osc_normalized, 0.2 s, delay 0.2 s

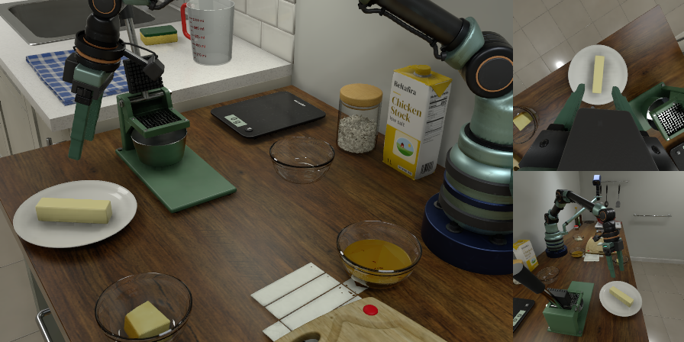R 623 85 1012, 30 4 -95, 14 -99 0, 52. Camera 190 825 1435, 18 -85 -50, -98 -21 0

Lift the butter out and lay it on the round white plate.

done
